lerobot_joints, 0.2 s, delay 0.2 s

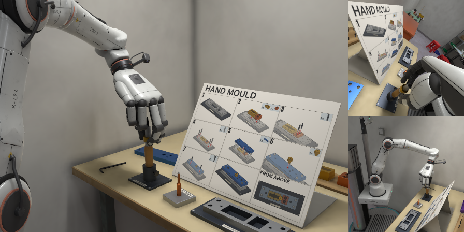R joints -7 17 92 -67 114 92, 558 -59 140, 2 0 -100, -47 -88 -1, 30, tips 21 41 177, 34 92 178, 9 92 178, -14 57 94, -30 56 84. Torso joints 321. Base. Camera -320 -501 466, 89 37 -26, 37 -93 -2
{"j1.pos": -7.2, "j2.pos": 16.7, "j3.pos": 92.2, "j4.pos": -67.1, "j5.pos": 113.8, "j6.pos": 92.3, "grip.pos": 22, "thumb_x.pos": 21.2, "thumb_y.pos": 40.5, "thumb_z.pos": 176.6, "index_x.pos": 34.2, "index_y.pos": 92.0, "index_z.pos": 178.0, "middle_x.pos": 8.6, "middle_y.pos": 92.0, "middle_z.pos": 177.8, "ring_x.pos": -13.8, "ring_y.pos": 57.1, "ring_z.pos": 94.0, "little_x.pos": -30.1, "little_y.pos": 55.5, "little_z.pos": 84.2, "t1.pos": 320.8, "forward.pos": 0.0, "left.pos": 0.0, "turn_left.pos": 0.0}

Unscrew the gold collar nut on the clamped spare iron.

{"j1.pos": -2.7, "j2.pos": 26.3, "j3.pos": 78.9, "j4.pos": -68.8, "j5.pos": 136.4, "j6.pos": 100.1, "grip.pos": 14, "thumb_x.pos": 21.2, "thumb_y.pos": 42.4, "thumb_z.pos": 176.7, "index_x.pos": 33.2, "index_y.pos": 83.4, "index_z.pos": 178.1, "middle_x.pos": 8.6, "middle_y.pos": 83.3, "middle_z.pos": 177.9, "ring_x.pos": -13.9, "ring_y.pos": 57.2, "ring_z.pos": 94.1, "little_x.pos": -29.7, "little_y.pos": 55.4, "little_z.pos": 84.2, "t1.pos": 320.8, "forward.pos": -0.2, "left.pos": -0.1, "turn_left.pos": 0.0}
